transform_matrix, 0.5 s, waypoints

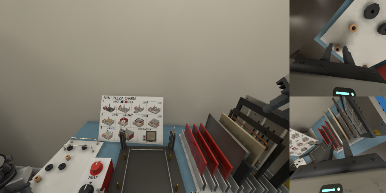R 396 -380 1219, 45 0 -89, -38 -91 -19, 30. L 287 466 885, 0 0 -100, 52 -85 0, 33. Base. Head 2 23. Camera 132 4 1373, 92 4 -40, 4 -100 0
right matrix: 0.812 -0.375 0.448 0.396 -0.421 -0.907 0.003 -0.380 0.405 -0.191 -0.894 1.219; gripper: 0.030
left matrix: 0.855 0.519 0.000 0.287 0.519 -0.855 0.003 0.466 0.001 -0.003 -1.000 0.885; gripper: 0.033
base: 0.000 0.000 0.000
head: 0.043 0.410

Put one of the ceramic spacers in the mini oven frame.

left matrix: 0.855 0.519 0.000 0.287 0.519 -0.855 0.003 0.466 0.002 -0.003 -1.000 0.894; gripper: 0.000
